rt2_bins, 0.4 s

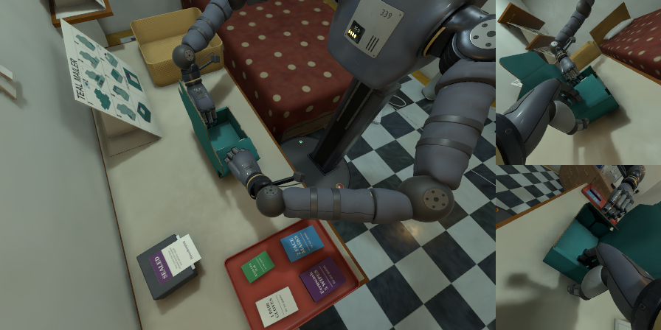R 527 -210 848, 0 1 -100, 3 100 1, 40, tips 14 17 125, 21 73 126, 4 72 125, -12 72 122, -28 74 109. L 535 48 890, -4 -44 -90, 6 90 -44, 41, tips 15 -19 124, 21 -74 126, 4 -76 125, -13 -75 122, -28 -77 110. Camera 714 338 1513, -27 -39 -88, -85 52 3

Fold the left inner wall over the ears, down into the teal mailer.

0 126 128 129 128 128 128 162 128 133 127 128 127 128 128 128 128 128 128 128 128 128 128 127 128 129 128 128 128 149 128 128 128 129 128 128 128 128 128 128 128 128 128 128 128
